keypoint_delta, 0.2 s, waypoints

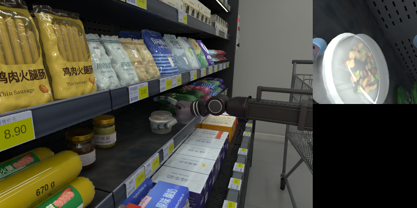R 22 258 952, -80 32 50, 32 -47 82, 111, tips 0 -62 148, 64 37 147, -45 30 149. Camera 319, 0 21 98, 100 -1 0

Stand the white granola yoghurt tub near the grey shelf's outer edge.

R506501496498500496502496503t500500500i502501500m500501500
